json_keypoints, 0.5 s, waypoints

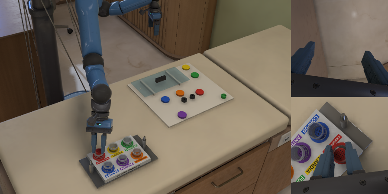R -9 -845 849, -19 -46 -87, -92 38 -1, 25. L 529 67 816, 0 0 -100, 0 100 0, 94. Base. Camera -171 -1821 1925, 26 73 -63, 95 -30 4
{"right": {"points": [13.5, -790.3, 953.5, 11.9, -854.1, 849.5, -29.6, -836.8, 849.2]}, "left": {"points": [529.4, 67.3, 935.7, 529.4, 124.3, 815.7, 529.4, 10.3, 815.7]}, "base": [0.0, 0.0, 0.000]}

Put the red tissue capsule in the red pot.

{"right": {"points": [13.6, -790.0, 953.6, 22.6, -858.3, 849.6, -40.1, -832.2, 849.3]}, "left": {"points": [529.4, 67.2, 935.7, 529.4, 124.2, 815.7, 529.4, 10.2, 815.7]}, "base": [-0.1, 0.2, 0.000]}
